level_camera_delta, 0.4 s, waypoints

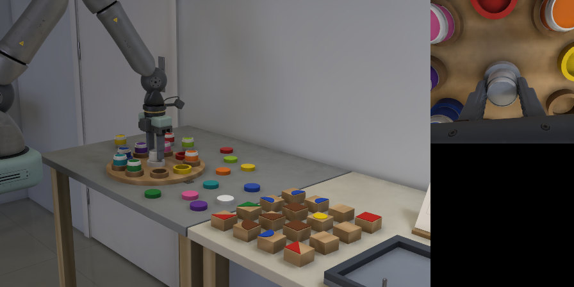R -180 472 1622, 0 100 0, 66 0 -75, 39. Camera 522, 0 26 97, 100 0 0

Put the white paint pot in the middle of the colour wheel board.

R500503500500500500519
